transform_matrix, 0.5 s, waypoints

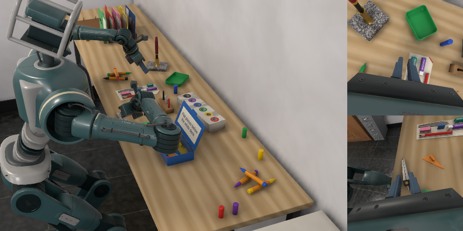R 305 77 52, -19 71 -68, 97 25 0, 21. L 483 382 77, 46 2 -89, 4 -100 0, 14. Base. Camera -49 -1422 1020, 30 79 -54, 94 -35 0
right matrix: -0.167 0.968 -0.185 0.305 0.655 0.250 0.713 0.077 0.736 -0.002 -0.676 0.052; gripper: 0.021
left matrix: 0.888 0.036 0.459 0.483 0.031 -0.999 0.018 0.382 0.459 -0.002 -0.888 0.077; gripper: 0.014
base: 0.000 0.000 0.000

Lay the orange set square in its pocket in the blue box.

right matrix: -0.388 0.906 -0.170 0.365 0.823 0.424 0.377 0.137 0.414 0.006 -0.910 0.077
left matrix: 0.888 0.036 0.458 0.483 0.031 -0.999 0.018 0.382 0.459 -0.001 -0.889 0.077
